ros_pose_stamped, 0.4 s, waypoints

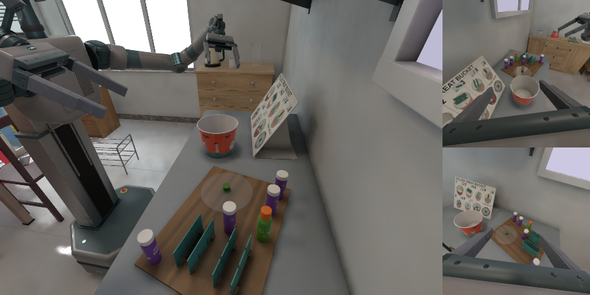R 540 -313 394, 79 22 -57, 29 -96 3, 128. L 691 269 353, 27 -81 -52, -89 -41 18, 128. Base. Camera 858 -682 544, -17 81 -57, 98 18 -3
right_pose: {position: {x: 0.5395, y: -0.3134, z: 0.3942}, orientation: {x: -0.876, y: -0.135, z: -0.461, w: 0.054}}
right_gripper: {position: 0.1280}
left_pose: {position: {x: 0.6905, y: 0.2690, z: 0.3527}, orientation: {x: 0.757, y: -0.434, z: 0.363, w: 0.327}}
left_gripper: {position: 0.1280}
base: {forward: 0.0000, left: 0.0000, turn_left: 0.000}

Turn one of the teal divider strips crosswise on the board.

right_pose: {position: {x: 0.5399, y: -0.3103, z: 0.3951}, orientation: {x: -0.876, y: -0.135, z: -0.461, w: 0.054}}
left_pose: {position: {x: 0.6908, y: 0.2721, z: 0.3520}, orientation: {x: 0.757, y: -0.434, z: 0.363, w: 0.327}}
base: {forward: 0.0000, left: -0.0102, turn_left: 0.017}
